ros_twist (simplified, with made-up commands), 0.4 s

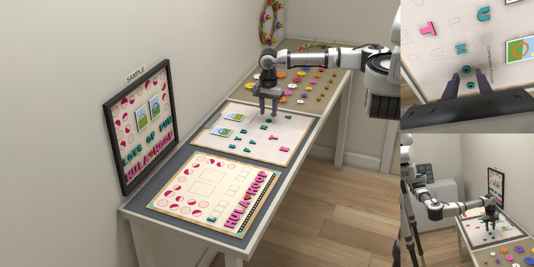R 686 -276 43, 0 -1 -100, 100 2 0, 37. Base. Camera 135 1134 929, 44 -72 -54, -87 -48 -7

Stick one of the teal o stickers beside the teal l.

twist: {linear: {x: -0.002, y: 0.001, z: -0.056}, angular: {x: 0.00, y: 0.00, z: 0.00}}
gripper: {position: 0.037}
cmd_vel: {linear: {x: 0.000, y: 0.000}, angular: {z: 0.000}}
